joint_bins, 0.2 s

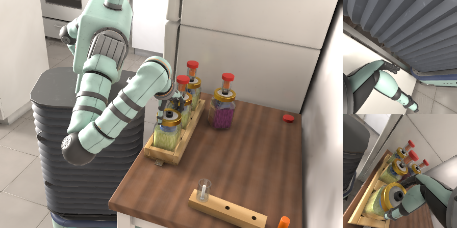R joints -7 51 57 140 -123 130 114, 263 -366 958, 0 0 -100, 66 75 0, 70, tips 13 -2 105, 18 81 105, 3 81 105. L joints -44 24 -6 97 96 -40 -96, 52 285 513, 0 0 -100, -65 76 0, 81, tips 13 10 103, 18 -89 104, 3 -89 105. Torso joints 181. Base. Camera 183 -1212 1521, 9 83 -55, 100 -5 8

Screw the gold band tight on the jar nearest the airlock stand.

128 127 128 128 128 128 128 217 128 118 127 129 136 127 128 132 128 128 128 128 128 128 128 128 255 128 128 128 128 128 128 128 128 128 128 128 128 128
